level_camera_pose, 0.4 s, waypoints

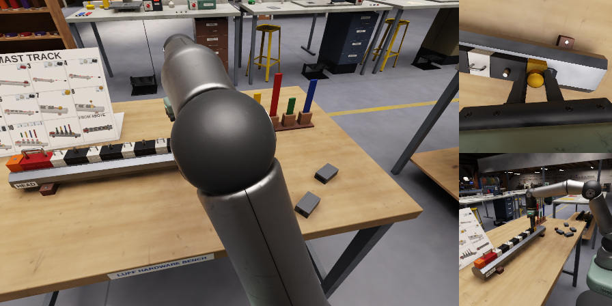R -107 382 519, 0 100 0, 89 0 46, 27. Base. Head -10 41. Camera 1331, 0 66 76, 100 0 0
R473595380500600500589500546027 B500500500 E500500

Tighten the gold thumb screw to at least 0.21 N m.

R473595380500600500593500463000
